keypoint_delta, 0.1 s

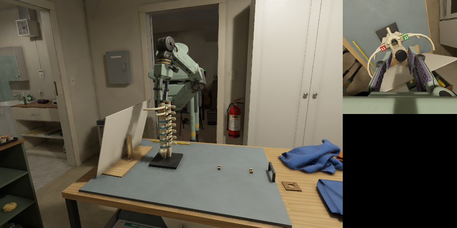R -52 145 936, -11 98 -19, -62 -22 -76, 39. Base. Camera 1355, -1 24 97, 100 4 0

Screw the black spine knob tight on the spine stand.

R500500500487500508513500491
